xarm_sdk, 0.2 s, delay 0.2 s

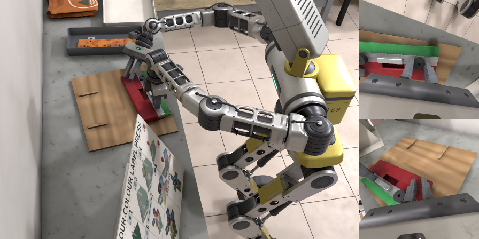R 565 -281 49, 46 70 -54, 84 -55 0, 14. L 471 -138 51, 0 0 -100, -15 99 0, 26. Base. Camera 577 996 1314, -11 -63 -77, -99 11 5
right.set_servo_cartesian([564.7, -281.2, 48.8, 179.7, -57.1, 57.0])
right.set_gripper_position(110)
left.set_servo_cartesian([471.1, -138.1, 51.4, 179.9, 0.0, -171.6])
left.set_gripper_position(202)
base.move(0.0, 0.0, 0.0)

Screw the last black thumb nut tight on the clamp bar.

right.set_servo_cartesian([563.8, -281.0, 40.1, 180.0, -55.8, 57.1])
left.set_servo_cartesian([470.0, -138.6, 55.3, 179.9, 0.0, -220.7])
left.set_gripper_position(125)
base.move(-0.1, 0.1, 0.0)
